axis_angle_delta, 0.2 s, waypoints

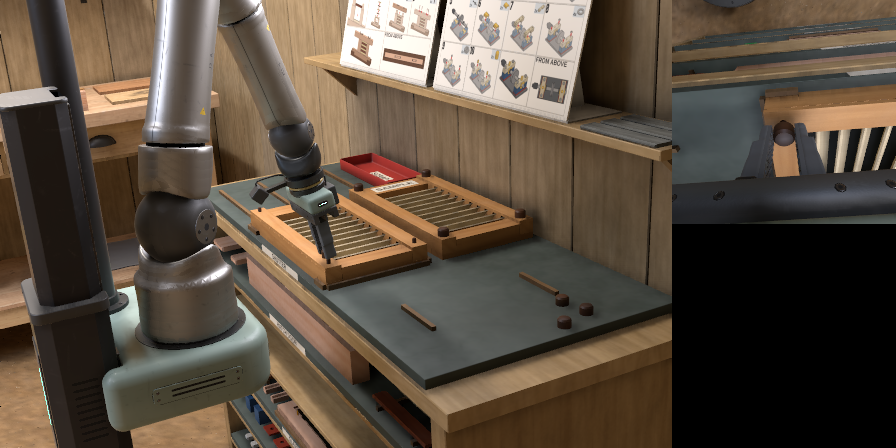R 340 174 88, 20 0 -98, 0 100 0, 21. Base. Camera -213 -1183 640, 37 87 -33, 91 -41 -8

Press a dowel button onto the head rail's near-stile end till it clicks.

position: 0.2 -0.1 -0.4; rotation: -0.11 -0.03 -0.99 1.0; gripper: 0.0
base: 0.0 0.0 0.0
